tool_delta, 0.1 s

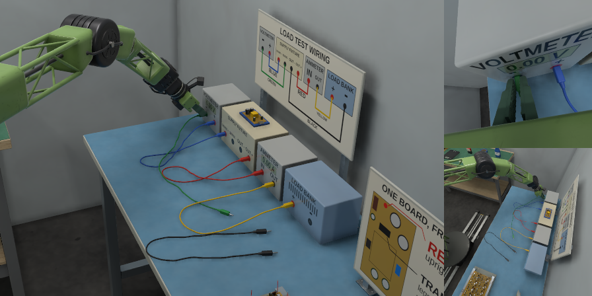R -46 973 1920, 57 75 33, 42 7 -90, 10. Base. Camera 1015, 1 50 87, 100 -2 0

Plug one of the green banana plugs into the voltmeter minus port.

R499502499499500501512 B500500500
